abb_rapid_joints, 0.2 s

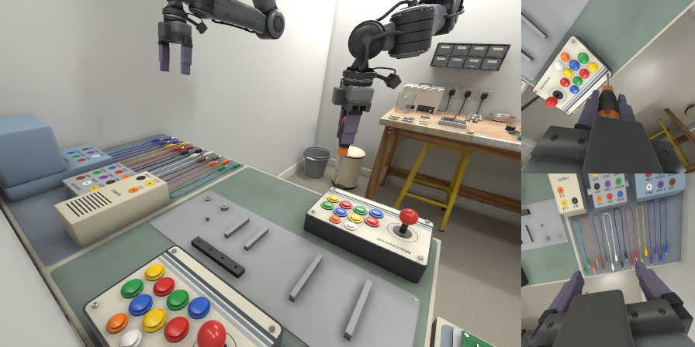R joints -31 -6 8 136 9 -95 -19, 275 -290 325, 17 0 -99, 0 -100 0, 94. L joints -36 11 4 121 -69 -78 17, 168 234 208, -1 0 -100, -82 -57 1, 33. Torso joints 755. Base. Camera 753 401 400, -71 -52 -48, -60 80 4
T_ROB_R: MoveAbsJ [-31.3,-6.2,8.2,136.5,8.7,-95.2,-19.1], vmax, fine, tool0;
T_ROB_R: g_MoveTo 94.0;
T_ROB_L: MoveAbsJ [-36.4,10.8,4.0,121.2,-69.3,-77.9,16.8], vmax, fine, tool0;
T_ROB_L: g_MoveTo 33.2;
Set_torso [754.5];
Set_base [0.0,0.0,0.0];

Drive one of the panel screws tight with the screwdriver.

T_ROB_R: MoveAbsJ [-31.2,-6.2,8.3,136.5,8.7,-95.3,-19.1], vmax, fine, tool0;
T_ROB_L: MoveAbsJ [-33.0,23.1,-5.2,120.8,-71.9,-72.8,4.4], vmax, fine, tool0;
T_ROB_L: g_MoveTo 23.4;
Set_base [0.0,0.1,0.0];
